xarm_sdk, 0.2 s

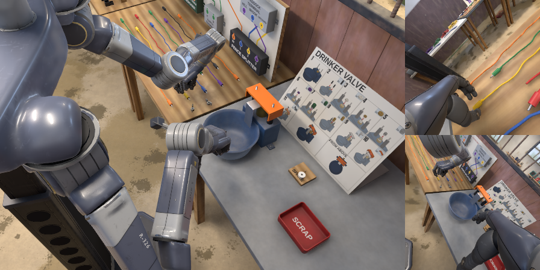R 362 -62 233, 0 0 -100, 71 70 0, 96, tips 15 -12 123, 24 105 124, 6 106 125, -10 40 66, -22 39 60. L 396 417 41, 0 -3 -100, 99 12 0, 27, tips 15 -26 124, 24 -67 125, 6 -68 125, -10 -40 66, -22 -39 60. Base. Camera 225 -578 978, 15 61 -78, 97 -24 -1
right.set_servo_cartesian([362.2, -62.2, 233.2, 179.8, 0.1, 134.7])
right.set_gripper_position(850)
right.move_thumb(15.1, -12.3, 123.0)
right.move_index(23.9, 105.4, 124.4)
right.move_middle(5.9, 106.3, 125.3)
right.move_ring(-9.7, 39.6, 66.4)
right.move_little(-21.6, 39.1, 60.0)
left.set_servo_cartesian([396.2, 417.1, 40.5, 180.0, 1.5, 96.6])
left.set_gripper_position(238)
left.move_thumb(15.1, -25.6, 124.2)
left.move_index(23.7, -67.3, 125.0)
left.move_middle(6.2, -67.8, 125.0)
left.move_ring(-9.8, -39.9, 66.1)
left.move_little(-21.5, -38.8, 59.5)
base.move(0.0, 0.0, 0.0)

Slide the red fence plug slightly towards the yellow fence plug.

right.set_servo_cartesian([362.2, -62.0, 233.1, 179.8, 0.1, 134.7])
right.move_thumb(14.9, -12.0, 123.1)
right.move_index(23.1, 105.6, 124.2)
right.move_ring(-9.8, 39.7, 65.7)
right.move_little(-21.0, 38.9, 60.1)
left.set_servo_cartesian([400.1, 431.9, 43.8, 180.0, 1.5, 82.1])
left.set_gripper_position(241)
left.move_thumb(15.2, -25.6, 124.0)
left.move_index(23.3, -67.6, 125.0)
left.move_middle(6.2, -67.8, 124.9)
left.move_ring(-9.9, -39.8, 66.1)
left.move_little(-21.3, -38.8, 59.5)
